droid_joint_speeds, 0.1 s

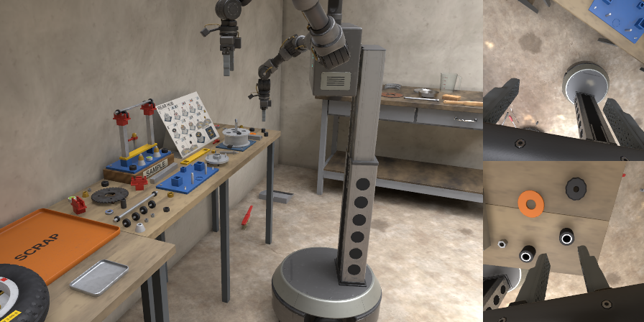R joints 69 72 -112 74 -47 5 92, 371 -647 90, 0 1 -100, 5 -100 -1, 38. L joints -27 139 39 112 -71 39 147, 449 373 541, 0 0 -100, 0 -100 0, 110. Torso joints 907. Base. Camera 241 1953 785, 10 -93 -35, -99 -10 0

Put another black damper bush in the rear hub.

[-0.27, -0.17, 0.01, -0.27, 0.23, 0.11, 0.06, 0.66, 0.02, -0.01, 0.00, 0.03, -0.01, 0.00, 0.01, 0.00, 0.000, 0.000, 0.000, 0.00]
